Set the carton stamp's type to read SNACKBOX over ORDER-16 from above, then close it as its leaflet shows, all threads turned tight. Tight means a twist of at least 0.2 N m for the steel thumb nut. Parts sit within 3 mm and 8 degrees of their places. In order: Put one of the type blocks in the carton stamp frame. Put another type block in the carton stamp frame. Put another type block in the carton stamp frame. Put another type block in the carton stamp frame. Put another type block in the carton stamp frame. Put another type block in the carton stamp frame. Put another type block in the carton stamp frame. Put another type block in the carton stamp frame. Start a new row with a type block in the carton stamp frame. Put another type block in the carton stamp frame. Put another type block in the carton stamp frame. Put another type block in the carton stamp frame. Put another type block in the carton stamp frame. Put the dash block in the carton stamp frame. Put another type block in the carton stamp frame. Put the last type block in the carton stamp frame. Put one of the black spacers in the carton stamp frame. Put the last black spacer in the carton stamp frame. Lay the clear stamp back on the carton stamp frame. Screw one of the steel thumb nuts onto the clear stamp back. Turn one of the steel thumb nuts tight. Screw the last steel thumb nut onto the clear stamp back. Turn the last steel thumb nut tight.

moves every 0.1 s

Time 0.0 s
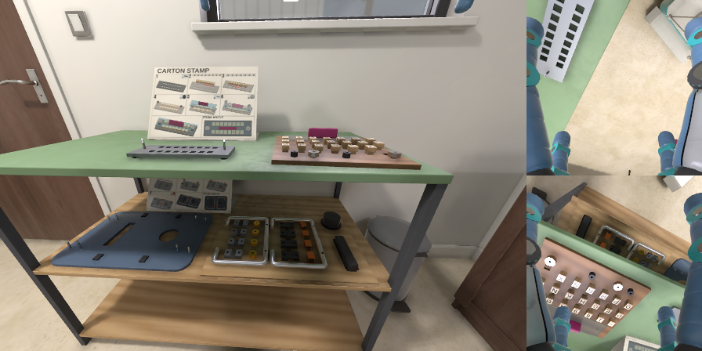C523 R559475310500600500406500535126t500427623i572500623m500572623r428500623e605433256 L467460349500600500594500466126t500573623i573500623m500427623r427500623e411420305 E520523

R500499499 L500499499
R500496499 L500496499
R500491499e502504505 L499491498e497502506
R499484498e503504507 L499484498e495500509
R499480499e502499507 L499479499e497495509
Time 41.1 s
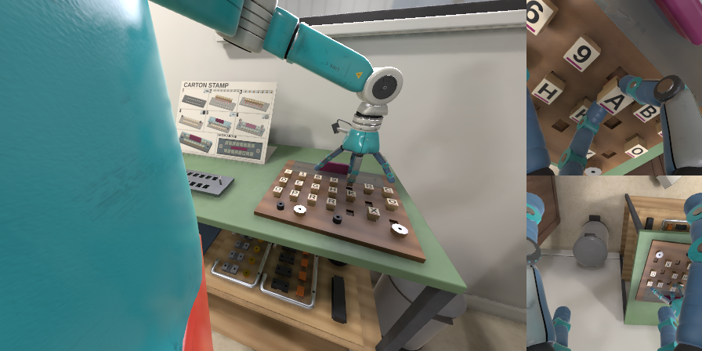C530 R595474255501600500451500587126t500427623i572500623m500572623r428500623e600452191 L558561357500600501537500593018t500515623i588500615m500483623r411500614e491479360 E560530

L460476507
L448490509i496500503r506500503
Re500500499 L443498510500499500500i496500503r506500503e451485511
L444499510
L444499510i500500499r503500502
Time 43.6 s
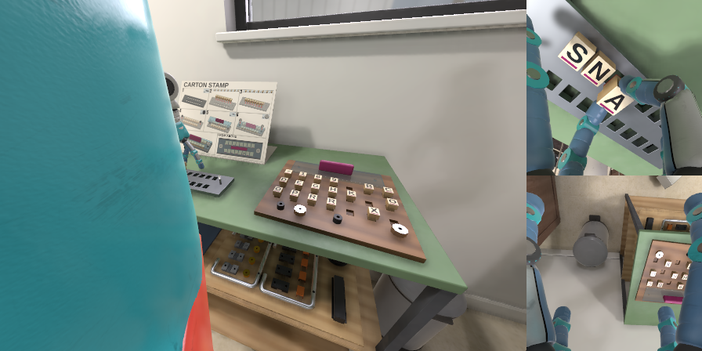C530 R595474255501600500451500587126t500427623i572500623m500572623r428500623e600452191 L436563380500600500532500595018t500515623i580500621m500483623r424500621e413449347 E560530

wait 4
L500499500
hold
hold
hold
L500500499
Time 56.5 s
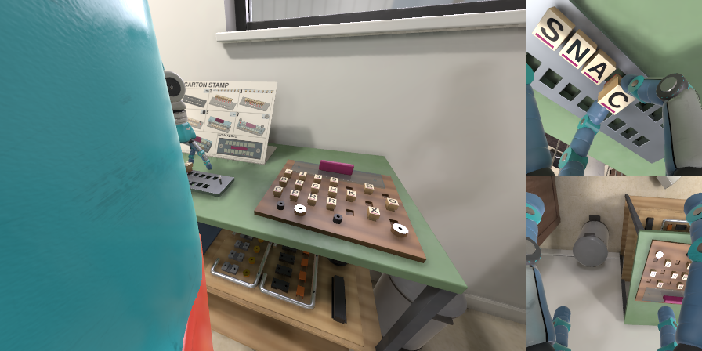C530 R595474255501600500451500587126t500427623i572500623m500572623r428500623e600452191 L441563378500600500533500595018t500516623i586500617m500485623r418500618e414449348 E560530

hold
Li507500494
Li506500495
hold
hold
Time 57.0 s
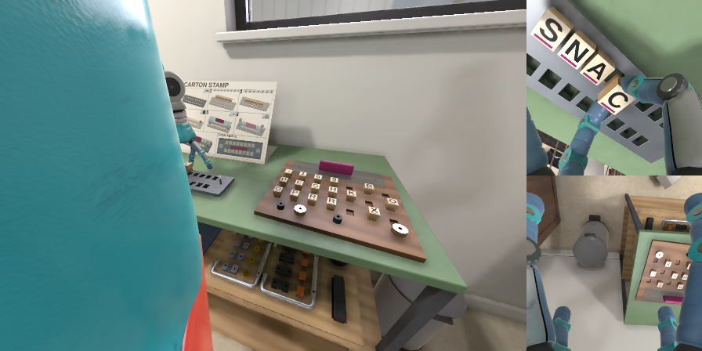C530 R595474255501600500451500587126t500427623i572500623m500572623r428500623e600452191 L441563378500600500533500595018t500516623i595500610m500485623r418500618e414449348 E560530

L499500499
L499502499502500500500
L500504499502500499500
L500504499
L499504500
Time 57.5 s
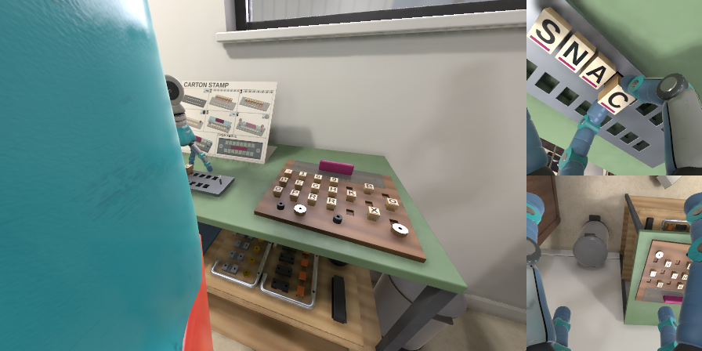C530 R595474255501600500451500587126t500427623i572500623m500572623r428500623e600452191 L441565377501600502533498595018t500516623i595500609m500485623r417500618e415450349 E560530

L500504500
L500503500
L499503500
L499504500
L500504500
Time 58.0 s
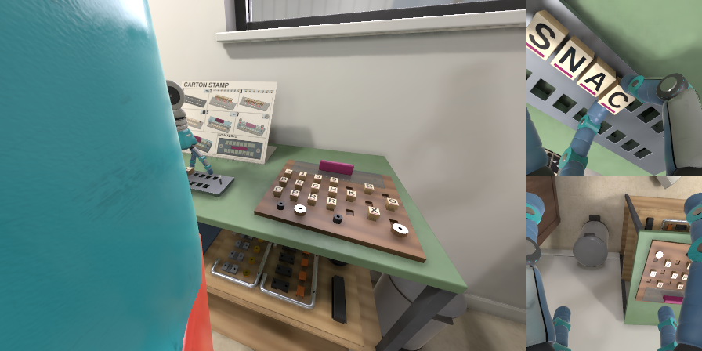C530 R595474255501600500451500587126t500427623i572500623m500572623r428500623e600452191 L441568378501600502533498595018t500516623i595500609m500485623r417500618e416451350 E560530

L500502500
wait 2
Lt500487493i503500498m500520488
Lt500495498i501500499m500508497
L499498499t500501500i499500501m500499500
L499496499t500502500m500498500
L500489500t500503500i499500501m500497500
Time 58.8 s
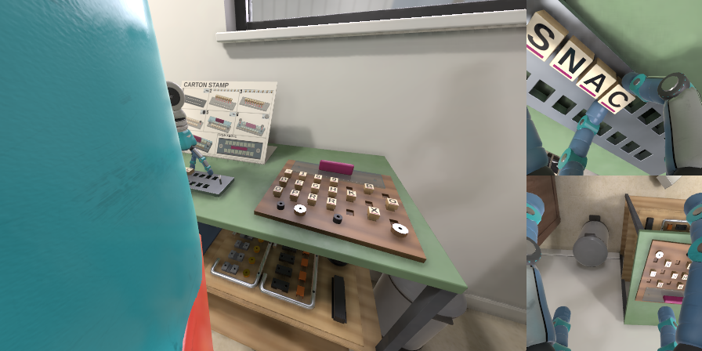C530 R595474255501600500451500587126t500427623i572500623m500572623r428500623e600452191 L441568377501600502533498595022t500518623i595500609m500483623r417500618e416451350 E560530

L503482499t500504500m500496500
L516476495t500505500m500494500r494500497e491493490
L531476491t500503500i501500499r493500496e494497494
L543484488r492500495
L550494485500501501500r492500494
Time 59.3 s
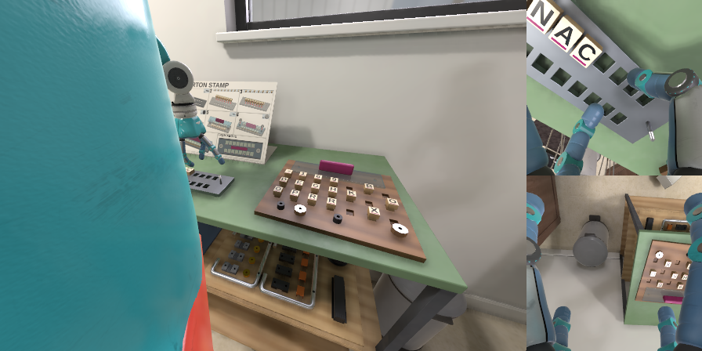C530 R595474255501600500451500587126t500427623i572500623m500572623r428500623e600452191 L453558374501600502532498595033t500523623i596500609m500477623r411500614e414449348 E560530

L554499484r493500495
L554499485r495500496
L554498484
L553498484499501500500r499500499
L554498484r498500498
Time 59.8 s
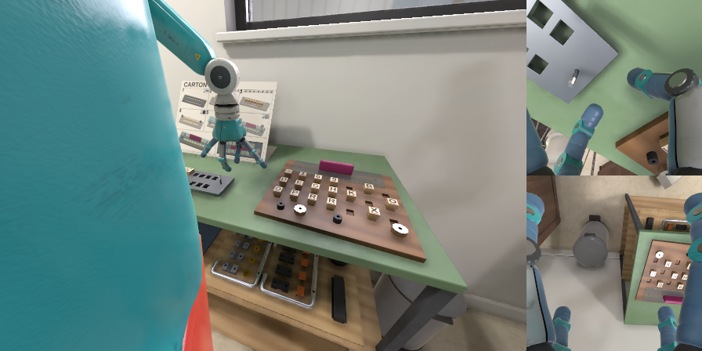C530 R595474255501600500451500587126t500427623i572500623m500572623r428500623e600452191 L482558366500600501534499594033t500523623i596500608m500477623r406500610e427457358 E560530

L555499484e541515519
L554499484500501500500
L554498484
L553498484
L553498484500501499500
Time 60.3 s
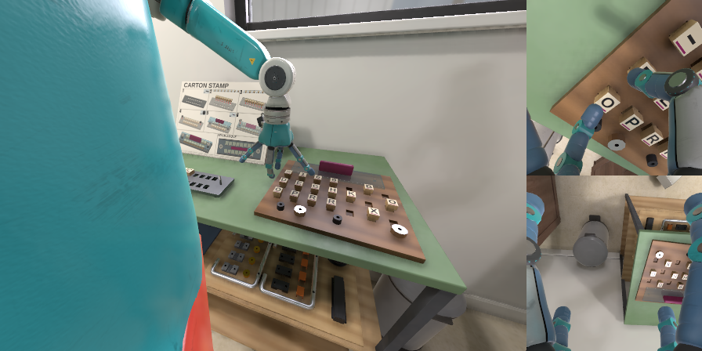C530 R595474255501600500451500587126t500427623i572500623m500572623r428500623e600452191 L511558357500600501535500594033t500523623i596500608m500477623r406500610e451466366 E560530

L554499484
L554498484e550512499
L554498484500501500500e552510495
L553498484e551510491
L550500485e546512489
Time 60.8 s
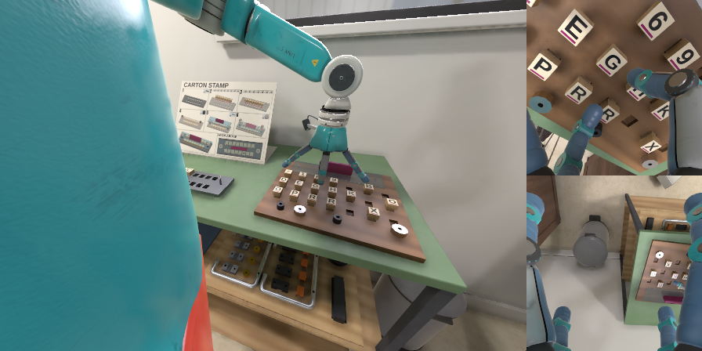C530 R595474255501600500451500587126t500427623i572500623m500572623r428500623e600452191 L540559349500600500537500593033t500523623i596500608m500477623r406500610e477473365 E560530

L547502486e544511486
L532509490
L519511494
L505511497
hold
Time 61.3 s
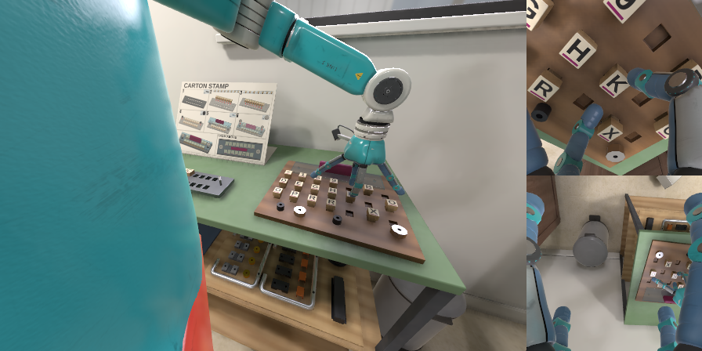C530 R595475255501600500451500587126t500427623i572500623m500572623r428500623e600452191 L556564344500600500537500593033t500523623i596500608m500477623r406500610e492479359 E560530

hold
hold
L499504500
L499510501
L499511500499501500500
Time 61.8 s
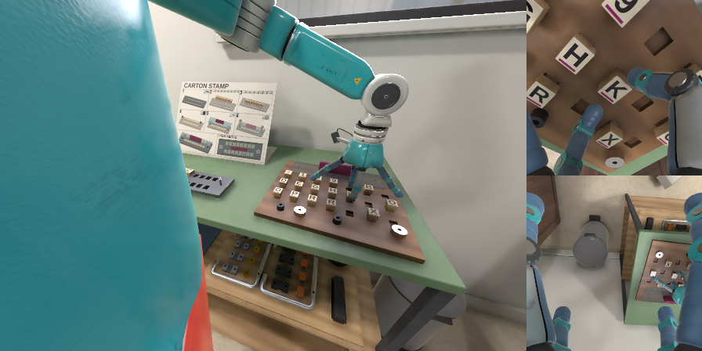C530 R595475255501600500451500587126t500427623i572500623m500572623r428500623e600452191 L555565345500600500537500593033t500523623i596500608m500477623r406500610e492480359 E560530

L499508499
L499504499500500500500
L499501500
hold
hold
Lt500493500i502500498m500505500r497500497
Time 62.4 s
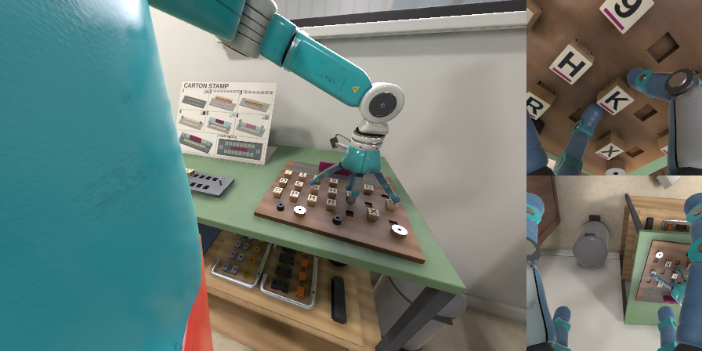C530 R595475255501600500451500587126t500427623i572500623m500572623r428500623e600452191 L555569345500600500537500593033t500523623i596500608m500477623r406500610e493482359 E560530

hold
Lm500505500
Lm500504500
Lr497500497
Lm500504499
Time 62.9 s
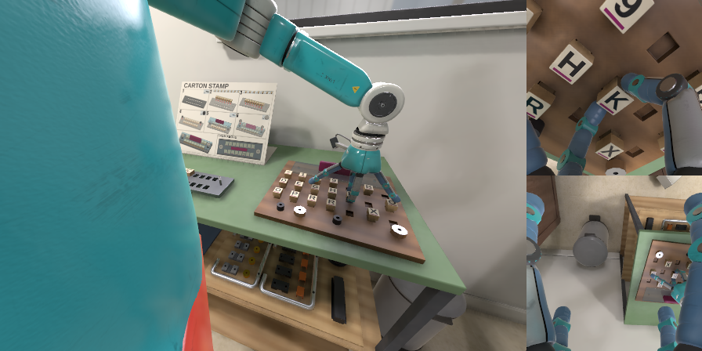C530 R595475255501600500451500587126t500427623i572500623m500572623r428500623e600452191 L555569345500600500537500593022t500517624i598500606m500482624r405500610e493482359 E560530

Lm500506498
Lt500498499m500507498
Lt500497498m500507497
Lm500507497
Lt500495497m500506497
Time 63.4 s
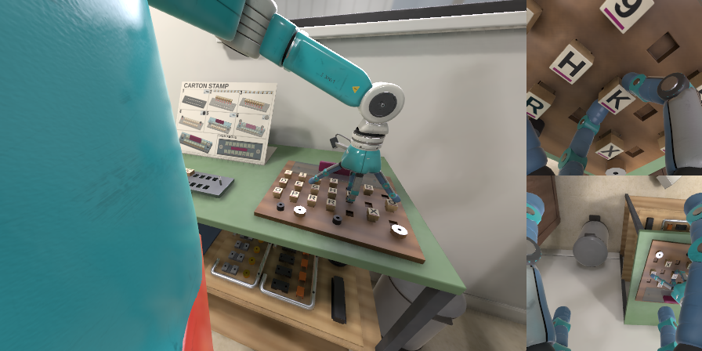C530 R595475255501600500451500587126t500427623i572500623m500572623r428500623e600452191 L555569345500600500537500593020t500518623i598500606m500484623r405500610e493482359 E560530

Lt500494497
Lt500497499i498500502m500504499r499500499
Lt500492496i497500503m500514493r501500500
L500497499t500486493i495500504m500522487r503500503
Lt500483491i495500504m500525484r505500504
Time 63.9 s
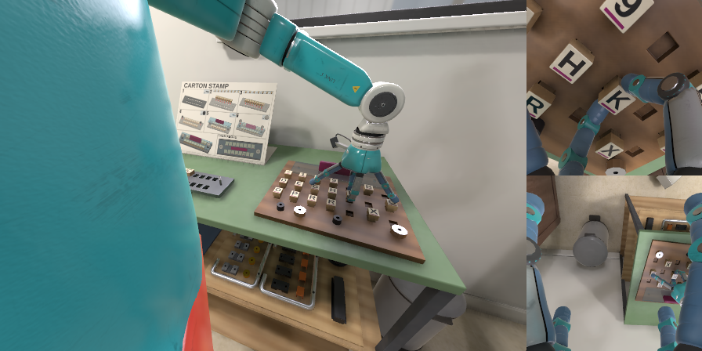C530 R595475255501600500451500587126t500427623i572500623m500572623r428500623e600452191 L555568345500600500537500593019t500517623i594500610m500485622r408500613e493482359 E560530

L499495500i495500504m500524485r505500504
L499489500i495500504m500523486r505500504
L497481500i495500504r505500503
L488471502i495500504
L476466506i494500504
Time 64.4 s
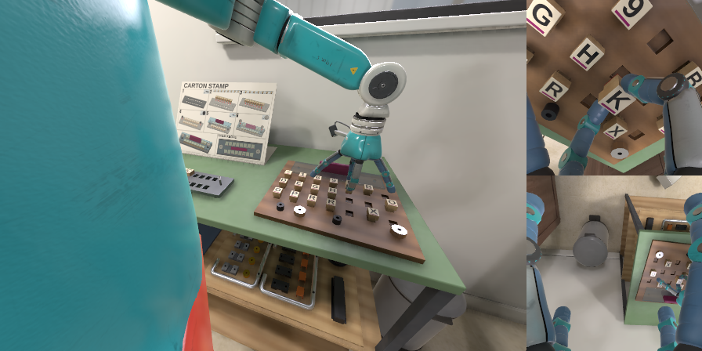C530 R595475255501600500451500587126t500427623i572500623m500572623r428500623e600452191 L552559346500600500537500593018t500517623i588500615m500485622r416500617e489477361 E560530

L461476511500499500500i494500504r504500502
L450490514i494500503r506500503
L445498515500499500500i494500503
L445499514i494500503r506500503
L445499515
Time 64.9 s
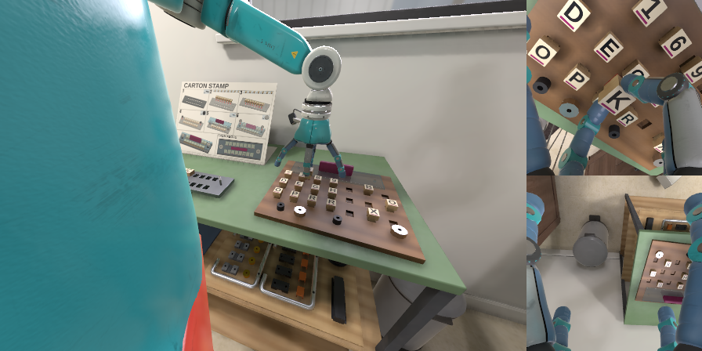C530 R595475255501600500451500587126t500427623i572500623m500572623r428500623e600452191 L526555353501600500536500593018t500517623i579500620m500485622r422500621e465469367 E560530

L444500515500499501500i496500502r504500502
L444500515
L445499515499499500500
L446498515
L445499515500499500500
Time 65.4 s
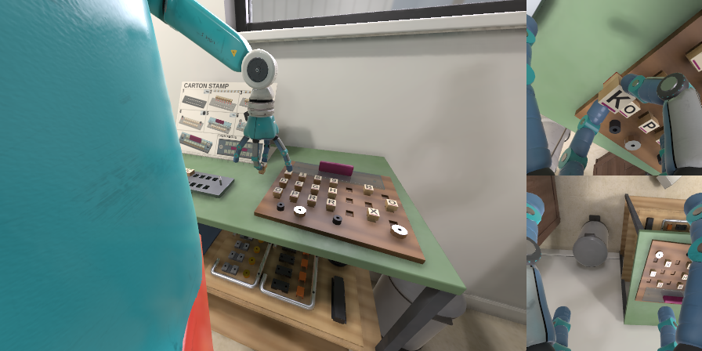C530 R595475255501600500451500587126t500427623i572500623m500572623r428500623e600452191 L497555362500600500534500594018t500517623i576500621m500485622r425500622e439462363 E560530

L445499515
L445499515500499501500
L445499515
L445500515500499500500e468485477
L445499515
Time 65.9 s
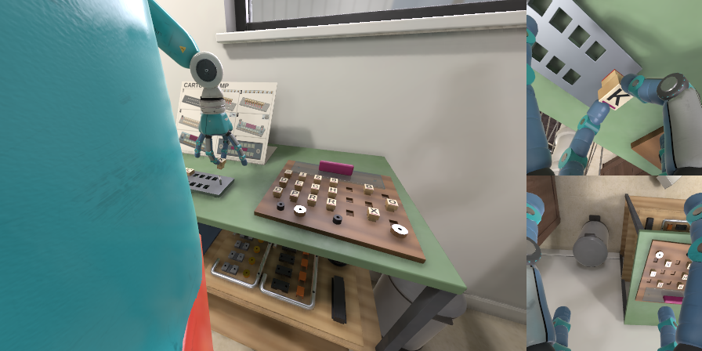C530 R595474255501600500451500587126t500427623i572500623m500572623r428500623e600452191 L467555370500600500533500594018t500517623i576500621m500485622r425500622e419452353 E560530

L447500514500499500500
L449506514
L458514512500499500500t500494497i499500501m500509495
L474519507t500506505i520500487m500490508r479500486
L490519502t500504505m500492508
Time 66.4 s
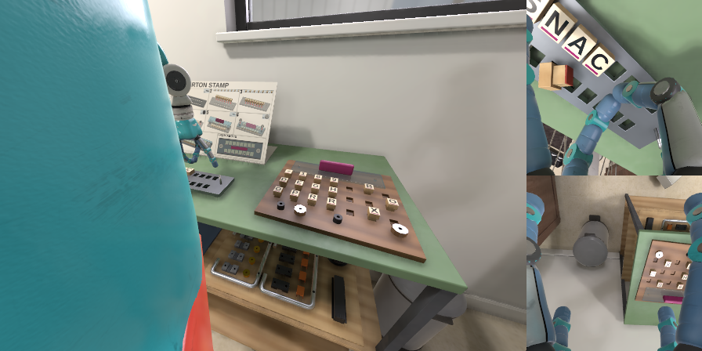C530 R595474255501600500451500587126t500427623i572500623m500572623r428500623e600452191 L447561375500600500532500595000t500509621i584500617m500496619r417500618e413449347 E560530

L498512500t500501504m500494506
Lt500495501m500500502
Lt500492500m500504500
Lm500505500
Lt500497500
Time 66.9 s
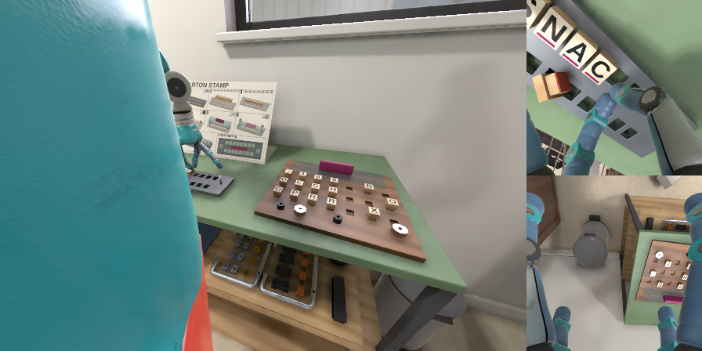C530 R595474255501600500451500587126t500427623i572500623m500572623r428500623e600452191 L447563376500600500532500595000t500505624i596500609m500493624r404500608e415450349 E560530

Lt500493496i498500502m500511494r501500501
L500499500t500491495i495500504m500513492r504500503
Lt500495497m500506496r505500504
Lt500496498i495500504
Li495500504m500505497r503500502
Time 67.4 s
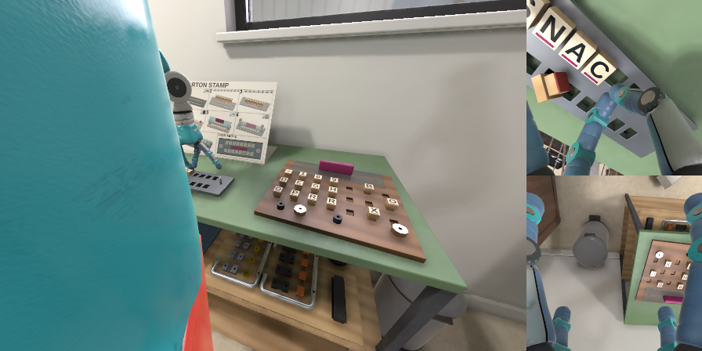C530 R595474255501600500451500587126t500427623i572500623m500572623r428500623e600452191 L447563376500600500532500595000t500504623i591500613m500494623r408500612e415450349 E560530

L500499499t500497498r502500502
Li496500503r502500502
L497498497t500499499i498500501m500503498r501500501
L491497494t500508500i503500498m500494500r498500499
L487496491503502500500t500517500i508500494m500484500r495500496
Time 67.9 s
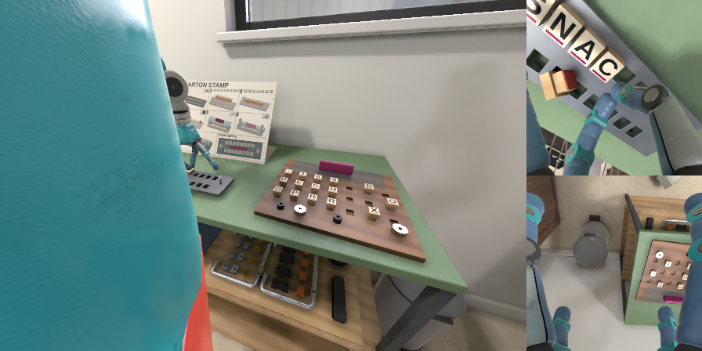C530 R595474255501600500451500587126t500427623i572500623m500572623r428500623e600452191 L444563374500600501532499595002t500508623i589500615m500493623r409500613e414450348 E560530

L487496491508506501500t500518500i509500493m500482501r494500495
L489496492512509501500t500514500m500485501
L491496492514509501500t500506500m500492500
L490496491513509501500e489496488
L488495491511508501500m500499500
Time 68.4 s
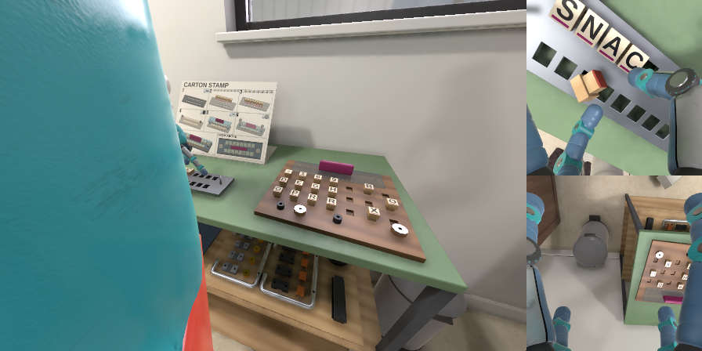C530 R595474255501600500451500587126t500427623i572500623m500572623r428500623e600452191 L439561370500598522546481587034t500524623i596500609m500476623r404500608e409446342 E560530

L487495491508506500500
L486495490504503500500
L489496492
L494497496
hold
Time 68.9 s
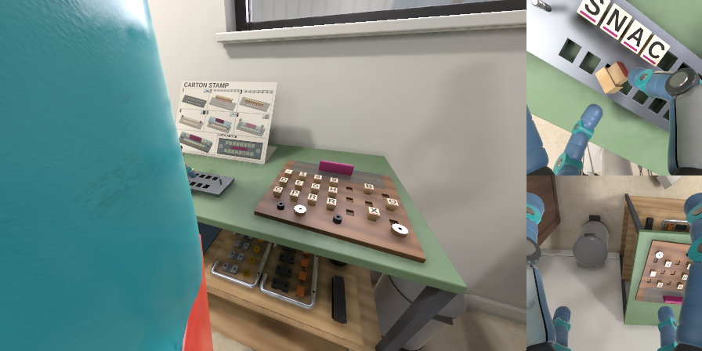C530 R595474255501600500451500587126t500427623i572500623m500572623r428500623e600452191 L434560366500596527550476584035t500524623i596500609m500476623r404500608e405443337 E560530

hold
L500499500
Lt500501500i502500498m500499500r498500498
hold
Li502500498
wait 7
L500500500
L500502501
L500504501
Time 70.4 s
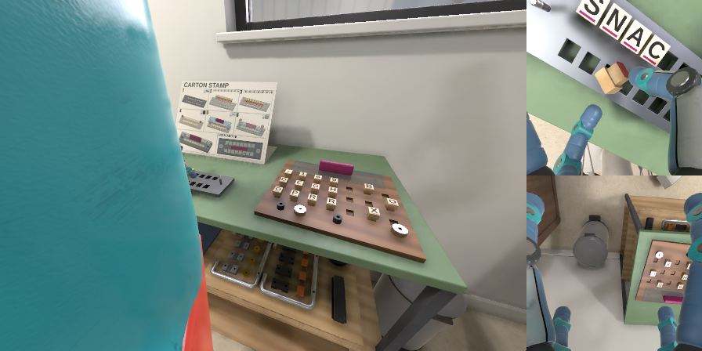C530 R595474255501600500451500587126t500427623i572500623m500572623r428500623e600452191 L434560367500596527550476584036t500525623i598500606m500475623r402500606e405444337 E560530

L500505502
L500504502
L499504501
L499504501
L500505502
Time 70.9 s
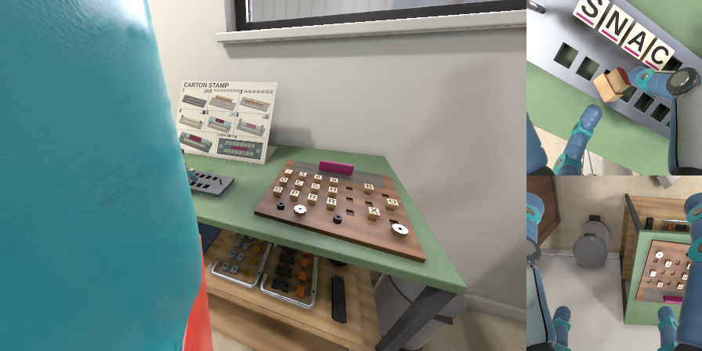C530 R595474255501600500451500587126t500427623i572500623m500572623r428500623e600452191 L434563367500596527550476584036t500525623i598500606m500475623r402500606e406446340 E560530

L500505502
L500504501
L499504501
L499504501
L500504502
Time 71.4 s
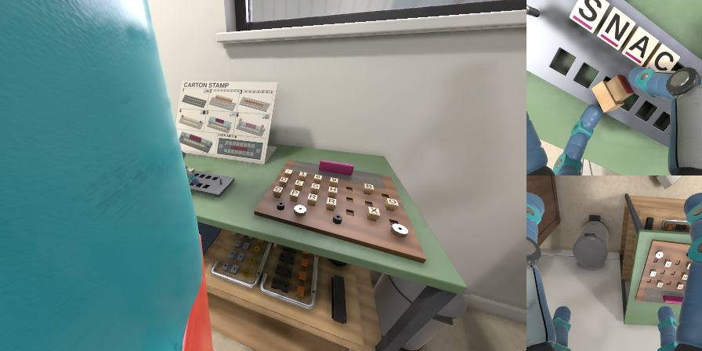C530 R595474255501600500451500587126t500427623i572500623m500572623r428500623e600452191 L434566368500596527550477584036t500525623i598500606m500475623r402500606e408448342 E560530

L500503501
hold
hold
Lt500497500m500501500
Lt500493500m500505500
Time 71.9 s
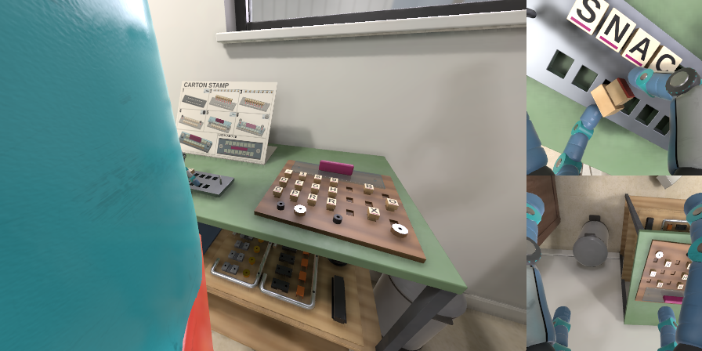C530 R595474255501600500451500587126t500427623i572500623m500572623r428500623e600452191 L434567369500596527550477584035t500524623i598500606m500476623r402500606e408449343 E560530

hold
Lt500496500m500505500
hold
Lm500503500
Lt500499499m500505499
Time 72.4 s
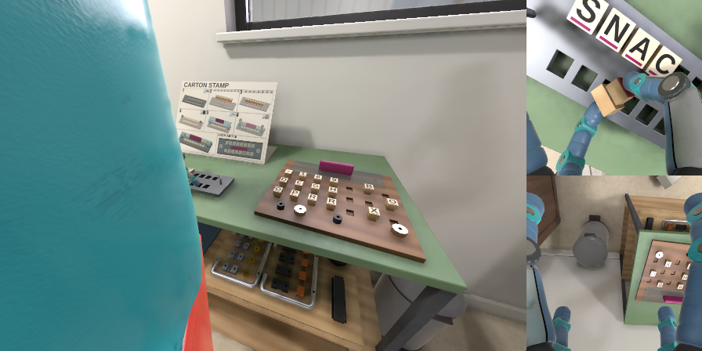C530 R595474255501600500451500587126t500427623i572500623m500572623r428500623e600452191 L434567369500596527550476584025t500519624i598500606m500480624r402500606e408449343 E560530

Lt500498499m500506498
Lm500507498
Lt500496499
Lm500506497
Lt500494498
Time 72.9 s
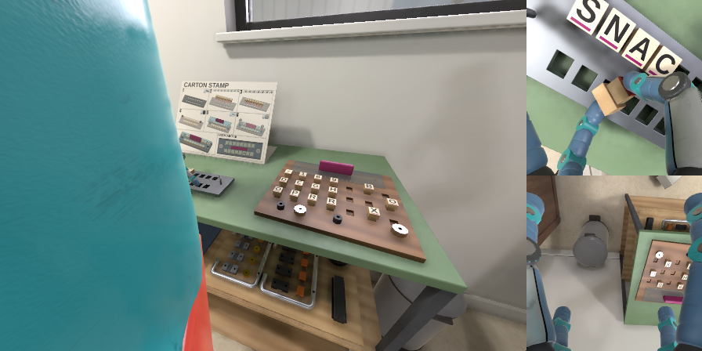C530 R595474255501600500451500587126t500427623i572500623m500572623r428500623e600452191 L434567369500596527550476584024t500519624i598500606m500482623r402500606e408449343 E560530

hold
L500498500
L500497500
L499495500
L499494500
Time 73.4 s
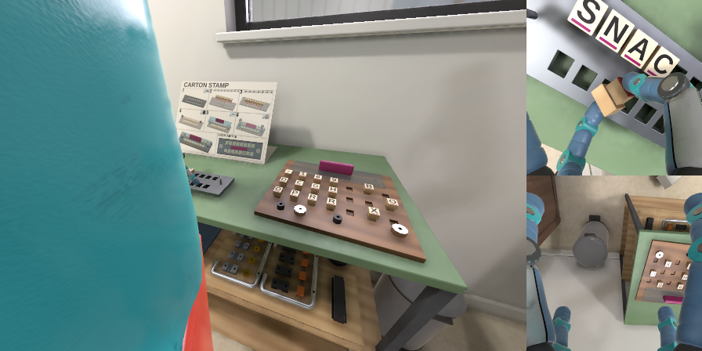C530 R595474255501600500451500587126t500427623i572500623m500572623r428500623e600452191 L434566369500596527550476584023t500518623i598500606m500482623r402500606e408448342 E560530

L499493499
L500492499
L500485499
L502479499500501500500
L508478496500507501500
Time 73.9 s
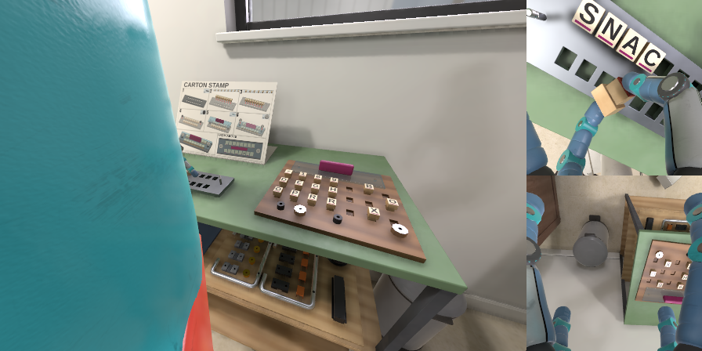C530 R595474255501600500451500587126t500427623i572500623m500572623r428500623e600452191 L435559368501596527551476583023t500518623i598500606m500482623r402500606e406444338 E560530

L515481493499513503500
L521487492499516503500
L524493491499518503500
L526497490499519503500
L525499490499518503500
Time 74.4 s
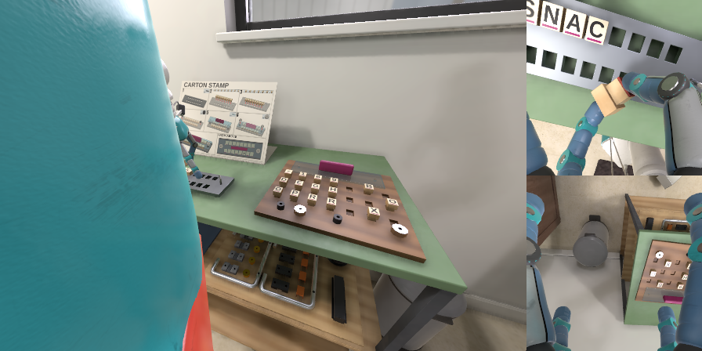C530 R595474255501600500451500587126t500427623i572500623m500572623r428500623e600452191 L447555364503597525576482563023t500518623i598500606m500482623r402500606e408442338 E560530

L525499490499518503500
L525499491499518503500
L525499490499518503500
L525499490499518503500
L525498491499519504500
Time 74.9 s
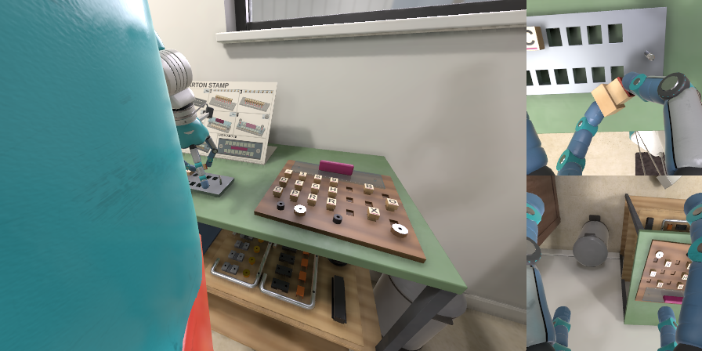C530 R595474255501600500451500587126t500427623i572500623m500572623r428500623e600452191 L461555358505598521593488534023t500518623i598500606m500482623r402500606e412446345 E560530

L525498490498519504500
L525499490498518503500
L525499490499518503500
L525499490499518503500
L525499490499518503500
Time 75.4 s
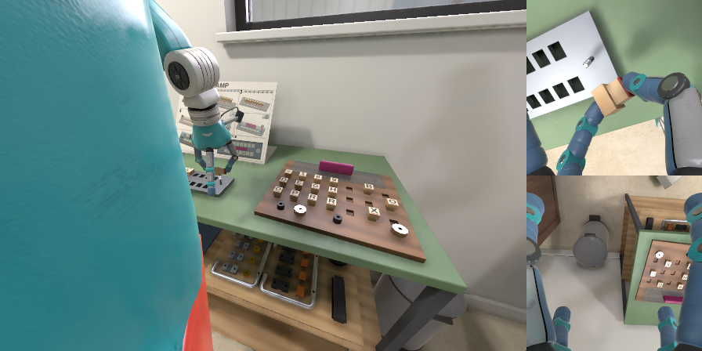C530 R595474255501600500451500587126t500427623i572500623m500572623r428500623e600452191 L474555353505598517600495501023t500518623i598500606m500482623r402500606e419452352 E560530

L524503491499518503500
L521509492499518503500
L517517494499518503500
L511523496499516503500
L506524497499509502500
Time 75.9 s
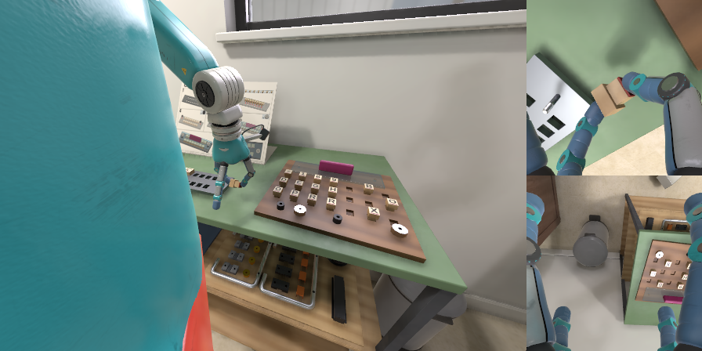C530 R595474255501600500451500587126t500427623i572500623m500572623r428500623e600452191 L484564349504599513595500470023t500518623i598500606m500482623r402500606e429462360 E560530

L502521498500503500500
L500512499
hold
L499499500
hold
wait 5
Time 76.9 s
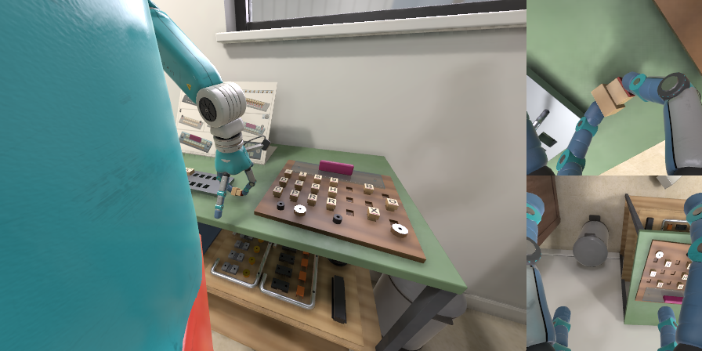C530 R595474255501600500451500587126t500427623i572500623m500572623r428500623e600452191 L484568349504599513595500469023t500518623i598500606m500482623r402500606e432466362 E560530

L499500500
L499502500
L499503499
L499502499
L499501500
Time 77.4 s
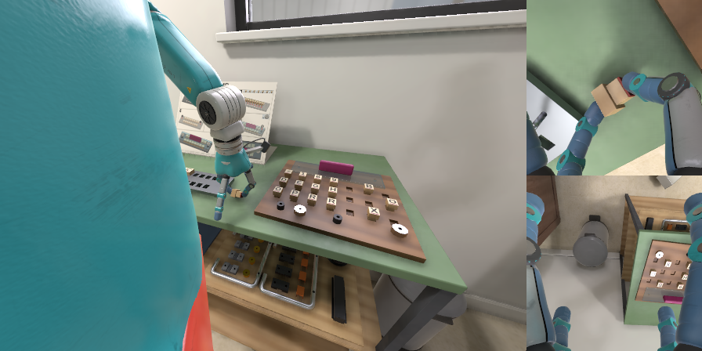C530 R595474255501600500451500587126t500427623i572500623m500572623r428500623e600452191 L484570349504599513595500469023t500518623i598500606m500482623r402500606e432467362 E560530

L500501500
L500501499
L500501499
L500498500
hold
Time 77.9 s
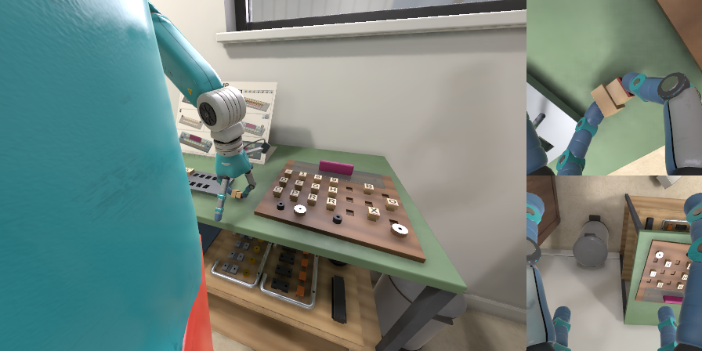C530 R595474255501600500451500587126t500427623i572500623m500572623r428500623e600452191 L484570349504599513595500469023t500518623i598500606m500482623r402500606e433468363 E560530

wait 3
L499499500
hold
L499500500
L499500499
L499500498
L499501497
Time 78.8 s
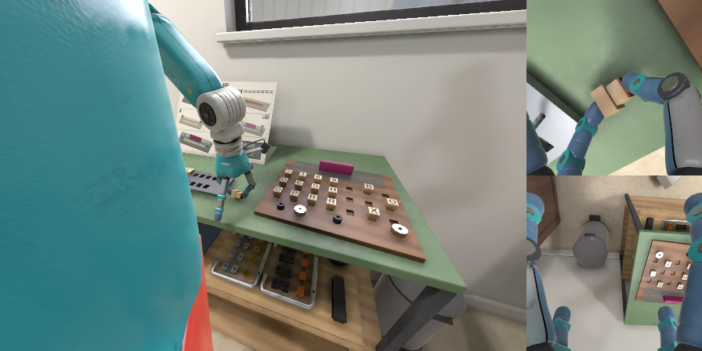C530 R595474255501600500451500587126t500427623i572500623m500572623r428500623e600452191 L484570349505599513595500469023t500518623i598500606m500482623r402500606e433468363 E560530

L499501497
L499501497
L498502497
hold
L499500498
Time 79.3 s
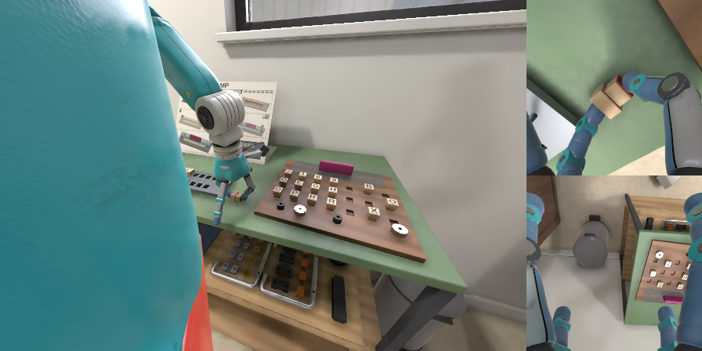C530 R595474255501600500451500587126t500427623i572500623m500572623r428500623e600452191 L483572348505599513595500469023t500518623i598500606m500482623r402500606e433469363 E560530

hold
hold
hold
Lt500508500m500496499
Lt500507499
Lt500506498m500496499
